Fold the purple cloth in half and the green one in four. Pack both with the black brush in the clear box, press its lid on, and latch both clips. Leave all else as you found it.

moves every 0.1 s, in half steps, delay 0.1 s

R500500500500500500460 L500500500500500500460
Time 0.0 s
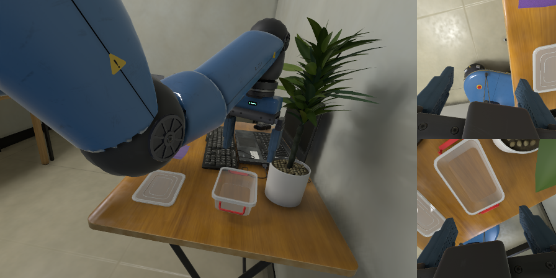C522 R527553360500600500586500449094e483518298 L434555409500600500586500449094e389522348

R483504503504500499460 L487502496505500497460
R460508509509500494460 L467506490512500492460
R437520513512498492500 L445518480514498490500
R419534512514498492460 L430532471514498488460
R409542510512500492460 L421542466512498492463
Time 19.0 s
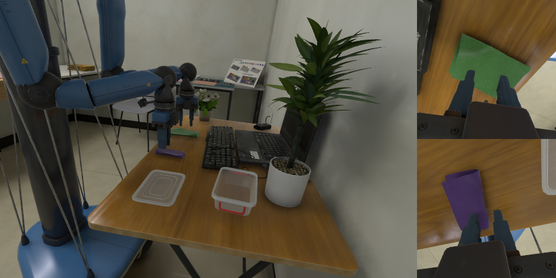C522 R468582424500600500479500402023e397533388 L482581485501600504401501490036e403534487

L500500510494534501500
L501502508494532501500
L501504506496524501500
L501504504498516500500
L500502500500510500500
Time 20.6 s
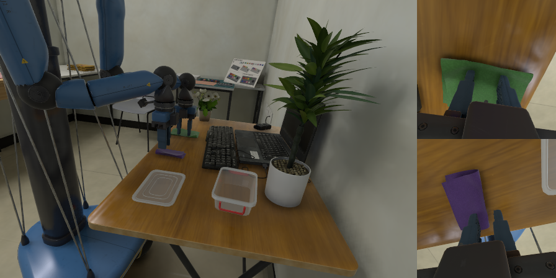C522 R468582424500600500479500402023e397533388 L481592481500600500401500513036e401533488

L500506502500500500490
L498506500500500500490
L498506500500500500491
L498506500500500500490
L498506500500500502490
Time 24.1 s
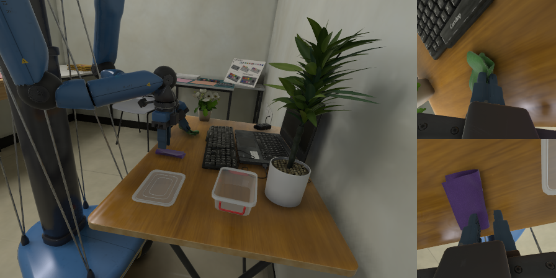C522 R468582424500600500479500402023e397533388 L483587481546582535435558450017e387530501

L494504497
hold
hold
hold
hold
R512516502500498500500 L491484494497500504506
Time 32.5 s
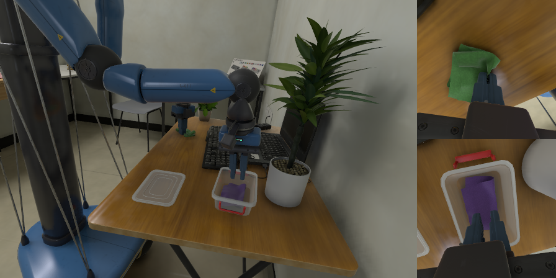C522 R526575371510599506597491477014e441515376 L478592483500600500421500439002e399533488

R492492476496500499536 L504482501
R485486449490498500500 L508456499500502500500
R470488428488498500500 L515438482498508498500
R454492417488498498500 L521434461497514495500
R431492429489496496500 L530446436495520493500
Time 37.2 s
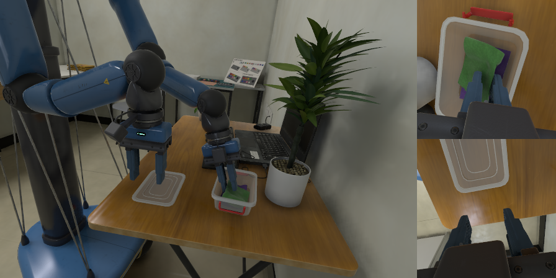C522 R472571354500600500599500486050e398533378 L523585371529592476408534519016e452511443

L515442517500492502540
L529442530500482502540
L529458552500472502540
L522476571497466504540
L518488582497464504534
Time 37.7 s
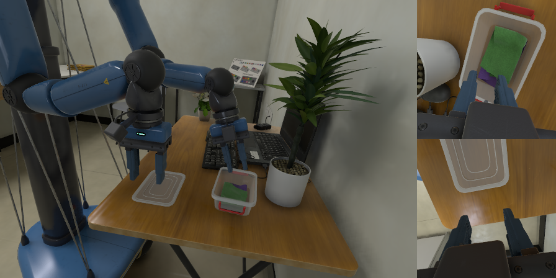C522 R472571354500600500599500486050e398533378 L528572380531593480406533503043e451515449

L519490585498464502500
L520492583498464502500
L522492583498464502500
L524494581498464500500
L524494581496464499500
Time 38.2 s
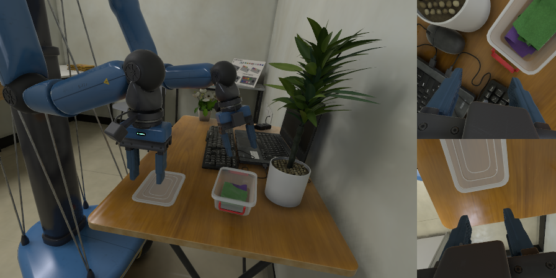C522 R471571354500600500599500486050e398533378 L534569404535593488410530469070e449521459

L522494583496464499500
L524494583496464497500
L526494582496464497500
L526494580496464497500
L526496580497464495500
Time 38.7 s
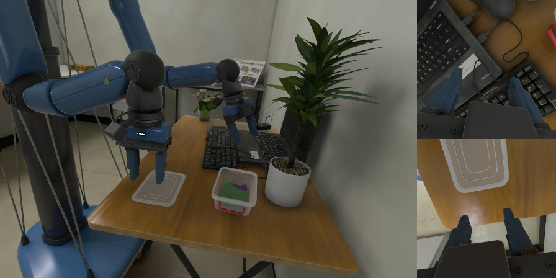C522 R471571354500600500599500486050e398533378 L541568427539592497426530439070e448523467

L526496582497464495500
L528496582495464495500
L528494582495464493500
L528494582495464493500
L528494580495464493500
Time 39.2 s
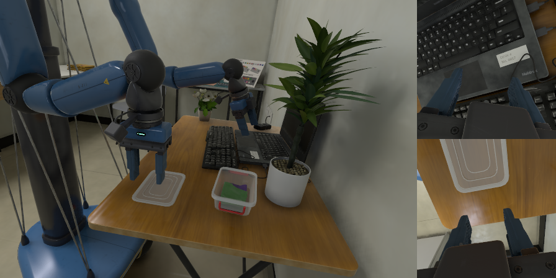C522 R472571354500600500599500486050e398533378 L549567449543590507453529417070e449524473

L531494579493466493500
L531496579494466491500
L528496580494466491500
L528496580494466489500
L530494581494464489500
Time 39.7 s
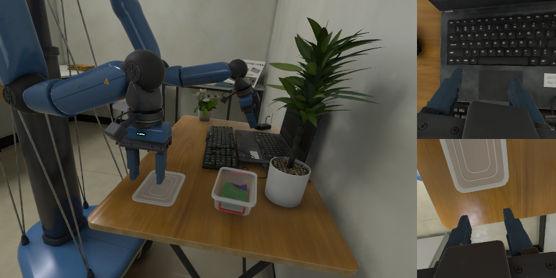C522 R472571354500600500599500486050e398533378 L557566471546587516486525404070e453523479

L531494579494466489500
L531496579494466489500
L531496579494466487500
L530494581492468486500
L531494579493468484500
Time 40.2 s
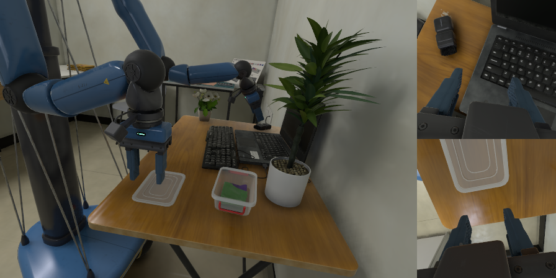C522 R472571354500600500599500486050e398533378 L566565494549583526521518404070e459520484

L531494579493468484500
L531494579493468484500
L529494576491470484500
L528494572493472484500
L522494557494478487500
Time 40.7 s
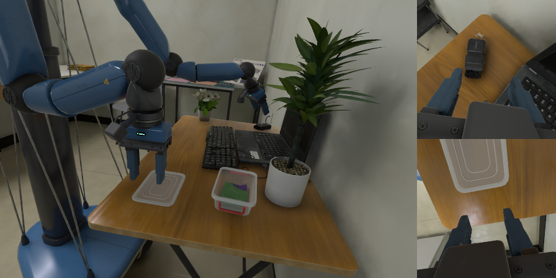C522 R472571354500600500599500486050e398533378 L575563515551579535550505414070e466516491

L515496539495484491500
L509496520
L501498506500498498500
hold
hold
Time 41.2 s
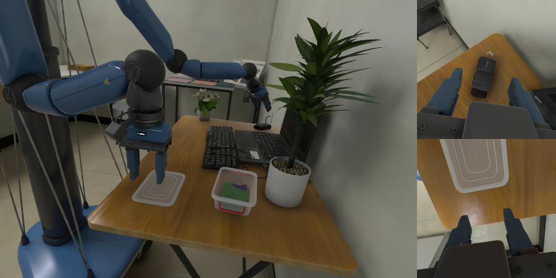C522 R472571354500600500599500486050e398533378 L578563523552577538559500419070e468514493

hold
hold
R500504500 L500504500
R500518500e500518500 L500518500e500518500
R500534500e500536500 L500534500e500536500
R500544500e500544500 L500544500e500544500
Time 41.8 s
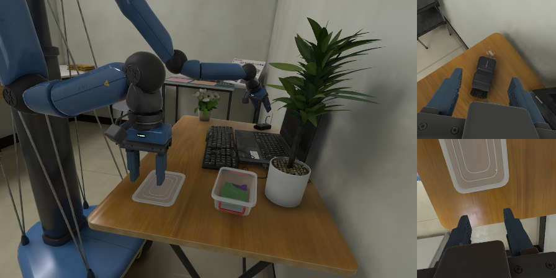C522 R471574354500600500599500486050e398537378 L578566523552577538559500419070e468518493

R500544500e500542500 L500544500e500542500
R500538500e500540500 L500538500e500542500
R500526500e502534500 L500526500e500534500
hold
hold
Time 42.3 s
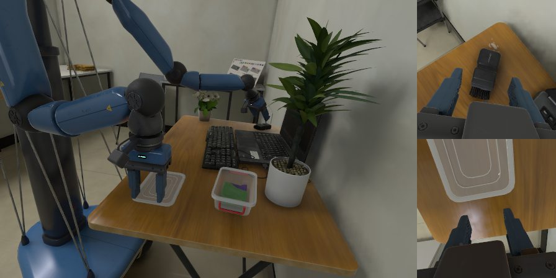C522 R472584354500600500599500486050e398546378 L578576523552577538559500419070e468527493

hold
hold
hold
L512516510500508500500
L527534519500516500500
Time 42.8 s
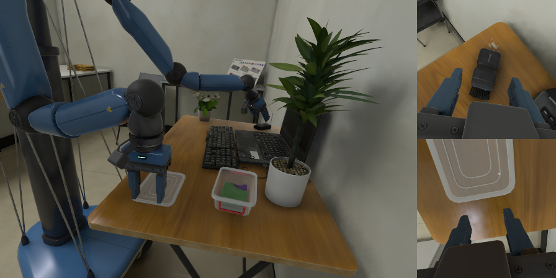C522 R472584354500600500599500486050e398546378 L579577524553577537557500418070e469526493

L529540519498516500500
L522542514498514500500
L513540508500508500500
L506532503500502500460
L502518500
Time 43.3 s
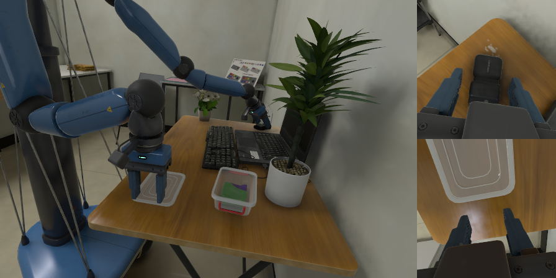C522 R472584354500600500599500486050e398546378 L584588527556577531548500412070e476519497

hold
hold
hold
hold
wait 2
L499476496500504502500
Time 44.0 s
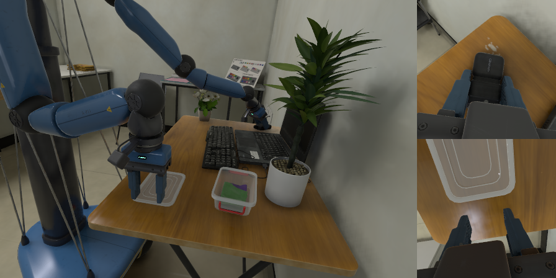C522 R472584354500600500599500486050e398546378 L584589527556577531548500412045e476518497

L494452487501508504500
L486448465502516511500
L476458443503524517500
L466466427503530519500
L461476420501534518500
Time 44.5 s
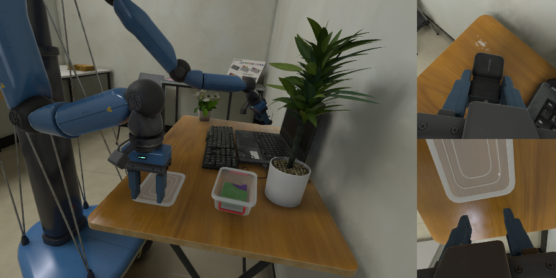C522 R472584354500600500599500486050e398546378 L580578518553581524535505406045e469526493

L460482418501534516500
L459484420500534514500
L455484419500534514500
L454486419500534514500
L454488417498536514500
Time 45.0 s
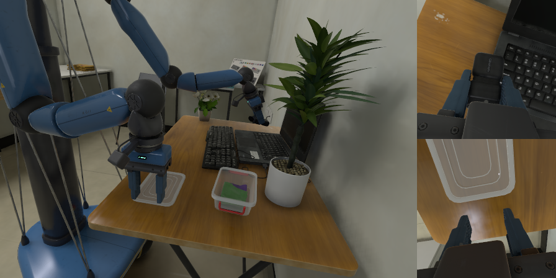C522 R472584354500600500599500486050e398546378 L568573495546588509502509400045e461532488

L455490419498536512500
L453492421496536509500
L454490419496538509500
L454492419496538509500
L454492417495536507500
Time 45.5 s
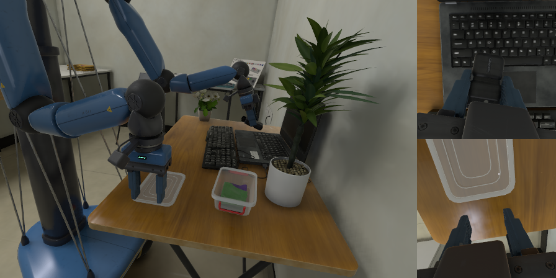C522 R472584354500600500599500486050e398546378 L556570473537592492467505406045e456535483

L454492417493536505500
L454492417493536503500
L454494417493536503500
L454496417493538503500
L458494417492538501500
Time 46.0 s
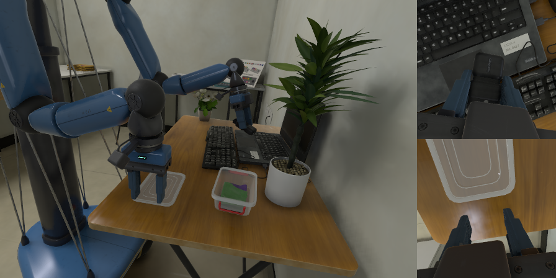C522 R472584354500600500599500486050e398546378 L543568451528593476437499422045e451537479

L458494415492536501500
L460494416492536499500
L460496416490536498500
L462498414490536498500
L467498413491536496500
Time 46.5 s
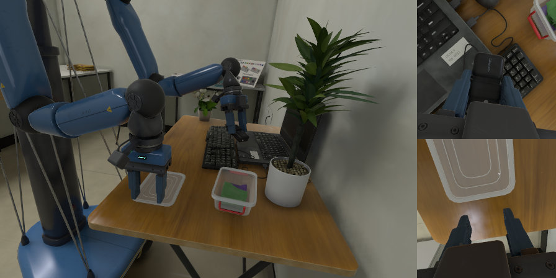C522 R472584354500600500599500486050e398546378 L531567427518590461414495449045e448538474

L471498412489534494500
L473500412487534494500
L477500411487534494500
L482502409489534492500
L490504409487534492500
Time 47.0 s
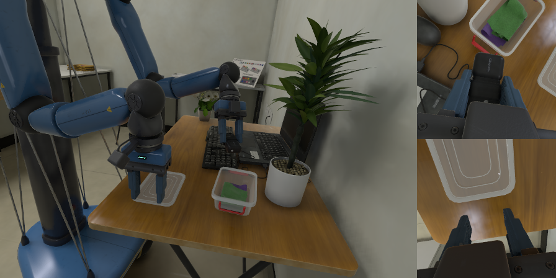C522 R472584354500600500599500486050e398546378 L524567402507585447402496481045e450535467

L498506408487534492500
L506510412488532490500
L512514419488528490500
L515514440489522492500
L513512462493516495500
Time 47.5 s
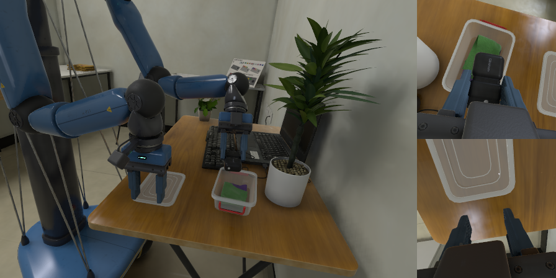C522 R472584354500600500599500486050e398546378 L524570378496578437401504511045e459527457

L509506483497508495500
L505500497498502498500
hold
hold
L501510484
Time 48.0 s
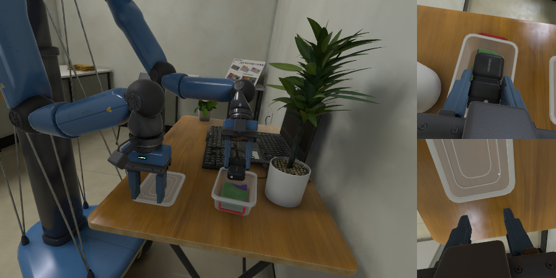C522 R472584354500600500599500486050e398546378 L525571375494576436402507516045e461525455

L502524468
L503538472
L501548484
L499542494
L500530500500500500510
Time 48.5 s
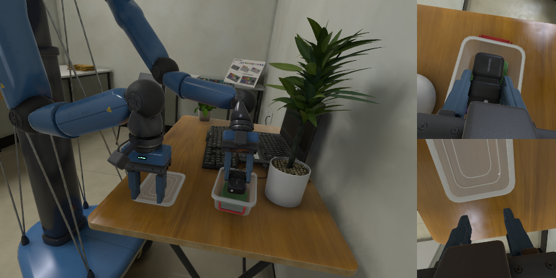C522 R472584354500600500599500486050e398546378 L526581369494576436402506517045e464520451

L500522502500500500509
L500518502
hold
hold
hold
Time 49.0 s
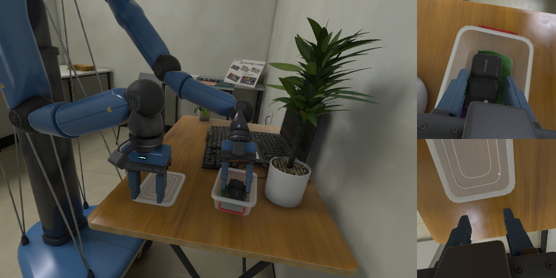C522 R472584354500600500599500486050e398546378 L526586369494576436402506517054e466518450

hold
L500500500
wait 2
L500470500
L498444502502500498460
L478440512507500497460
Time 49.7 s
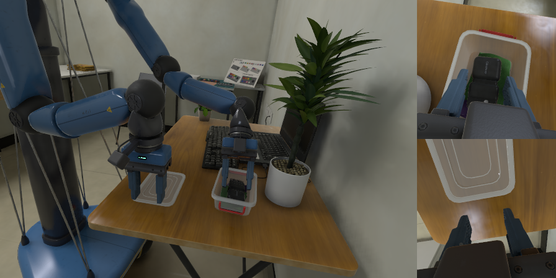C522 R472584354500600500599500486050e398546378 L526580369495577436402507516054e464521451

L457448523513498494460
L435468535521496494500
L416490548530496493460
L409506557534496492464
L408514561536496490500
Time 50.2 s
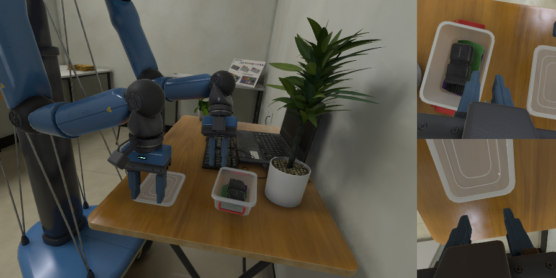C522 R472584354500600500599500486050e398546378 L508572380503589455402511515007e446535458

L412518564538494493500
L413520566538494493500
L415524566538496493500
L419530565536496492500
L436532552530496493500
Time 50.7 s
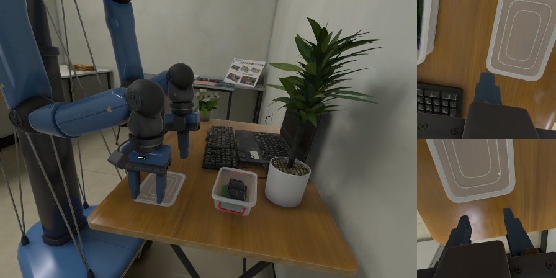C522 R472584354500600500599500486050e398546378 L485578398513598487402515514000e428542465

L455534535521498496500
L476524518513498498500
R500500500 L491510506506500499500
hold
hold
